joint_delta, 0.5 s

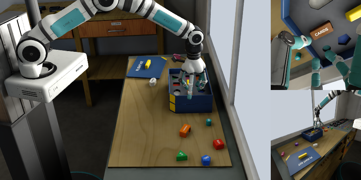R joints -31 55 71 1 54 6, 630 340 942, 0 0 -100, 91 41 0, 39, tips 0 -28 146, 112 -36 130, 16 22 146, -17 23 146, -112 -36 130. Torso joints 761. Base. Camera 927 -915 1708, -37 78 -52, 92 38 -8

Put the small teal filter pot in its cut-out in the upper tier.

R589562382498552198501t500500500i502499498m500500500r500500500l500500500 B500500500
